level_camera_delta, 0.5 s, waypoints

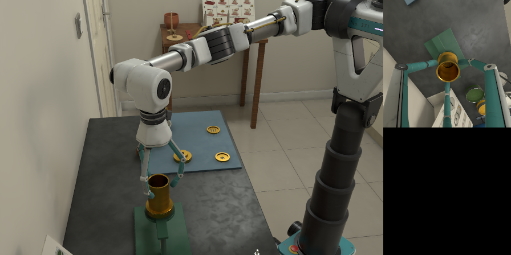R -87 642 734, 0 100 0, 65 0 -76, 63, tips 0 -36 199, 33 20 199, -32 19 199. Base. Camera 831, 0 53 85, 100 0 0

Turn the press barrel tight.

R501499497500352500502t500498501i500499500m499500500 B500500500
